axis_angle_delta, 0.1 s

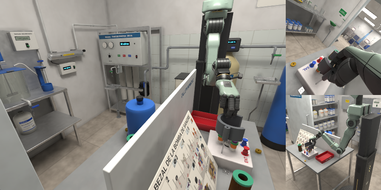R 647 151 204, 16 2 -99, 94 31 15, 26, tips 19 34 148, 31 78 150, 8 79 150, -13 52 68. Base. Camera 1381 85 576, -80 -46 -38, -47 88 -5

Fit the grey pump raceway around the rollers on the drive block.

position: 0.0 0.0 -0.4; gripper: 1.1; thumb: 0.6 4.0 -1.6; index: -0.3 -2.3 -0.9; middle: -0.1 -1.8 -0.9; ring: 0.0 0.0 0.0
